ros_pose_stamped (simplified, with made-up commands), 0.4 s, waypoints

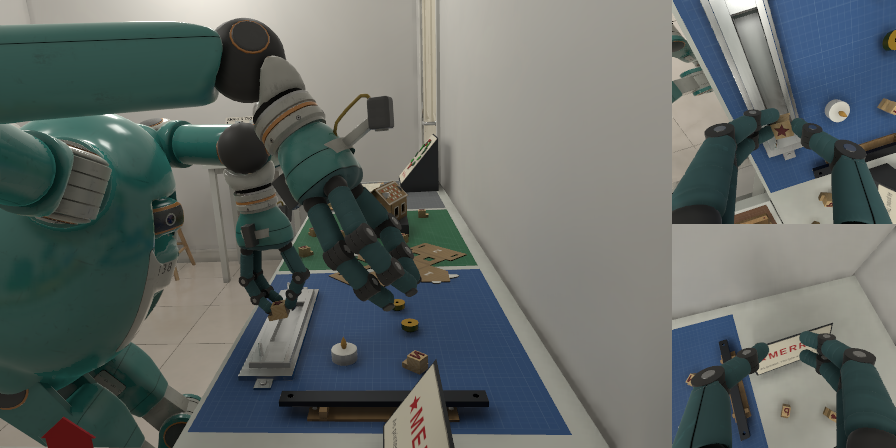R 497 -564 227, 49 -37 -79, -45 -88 13, 33, tips 0 -26 145, 12 25 147, -12 25 147. L 374 -256 80, 13 -1 -99, 87 -48 11, 14, tips 0 16 145, 12 -13 146, -12 -17 147. Base. Camera 424 -936 379, 6 96 -26, 99 -8 -6
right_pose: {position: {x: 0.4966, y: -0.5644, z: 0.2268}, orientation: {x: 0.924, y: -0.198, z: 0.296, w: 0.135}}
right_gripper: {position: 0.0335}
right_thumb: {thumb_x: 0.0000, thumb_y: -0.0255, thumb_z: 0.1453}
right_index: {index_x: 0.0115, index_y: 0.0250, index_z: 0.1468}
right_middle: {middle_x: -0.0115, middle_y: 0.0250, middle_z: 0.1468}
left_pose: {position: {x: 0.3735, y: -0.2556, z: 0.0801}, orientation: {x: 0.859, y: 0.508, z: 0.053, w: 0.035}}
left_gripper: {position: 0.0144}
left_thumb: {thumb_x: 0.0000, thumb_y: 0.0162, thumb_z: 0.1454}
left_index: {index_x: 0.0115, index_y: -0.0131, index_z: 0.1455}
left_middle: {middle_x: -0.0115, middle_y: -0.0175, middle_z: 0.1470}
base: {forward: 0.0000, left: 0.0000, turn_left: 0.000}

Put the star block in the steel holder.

right_pose: {position: {x: 0.4968, y: -0.5639, z: 0.2271}, orientation: {x: 0.925, y: -0.198, z: 0.296, w: 0.135}}
right_gripper: {position: 0.0341}
right_thumb: {thumb_x: 0.0000, thumb_y: -0.0258, thumb_z: 0.1454}
right_index: {index_x: 0.0115, index_y: 0.0255, index_z: 0.1463}
right_middle: {middle_x: -0.0115, middle_y: 0.0255, middle_z: 0.1463}
left_pose: {position: {x: 0.3749, y: -0.2553, z: 0.0754}, orientation: {x: 0.859, y: 0.509, z: 0.052, w: 0.037}}
left_gripper: {position: 0.0129}
left_thumb: {thumb_x: 0.0000, thumb_y: 0.0148, thumb_z: 0.1454}
left_index: {index_x: 0.0115, index_y: -0.0143, index_z: 0.1466}
left_middle: {middle_x: -0.0115, middle_y: -0.0144, middle_z: 0.1460}
base: {forward: 0.0000, left: 0.0001, turn_left: 0.000}
